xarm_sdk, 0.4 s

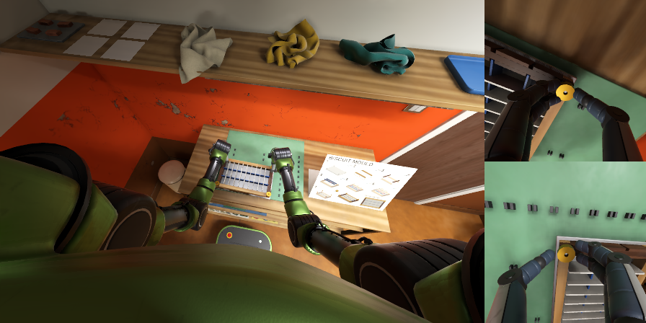R 557 -100 886, -8 -2 -100, -98 -16 9, 31, tips 0 -24 145, 12 23 147, -12 24 147. L 566 207 881, -1 -1 -100, 95 32 -1, 15, tips 0 19 144, 12 -15 147, -12 -12 146. Base. Camera 97 11 1789, 45 8 -89, 18 -98 0
right.set_servo_cartesian([556.9, -99.8, 885.6, 175.1, -0.2, -80.9])
right.set_gripper_position(209)
right.move_thumb(0.0, -24.5, 145.3)
right.move_index(11.5, 23.3, 146.9)
right.move_middle(-11.5, 23.8, 147.1)
left.set_servo_cartesian([566.1, 206.7, 881.2, -179.5, 0.4, 108.7])
left.set_gripper_position(104)
left.move_thumb(0.0, 19.3, 144.5)
left.move_index(11.5, -15.0, 147.0)
left.move_middle(-11.5, -11.5, 145.7)
base.move(0.0, 0.0, 0.0)

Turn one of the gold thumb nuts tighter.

right.set_servo_cartesian([556.9, -98.8, 886.1, 175.1, -0.2, -83.9])
right.set_gripper_position(140)
right.move_thumb(0.0, -19.5, 145.3)
right.move_index(11.5, 17.3, 145.9)
right.move_middle(-11.5, 17.8, 146.1)
left.set_servo_cartesian([566.1, 207.5, 881.5, -179.6, 0.3, 108.2])
left.set_gripper_position(3)
left.move_thumb(0.0, -2.2, 135.3)
left.move_index(11.5, 5.8, 137.7)
left.move_middle(-11.5, 9.4, 134.8)
base.move(-0.1, 0.0, 0.0)
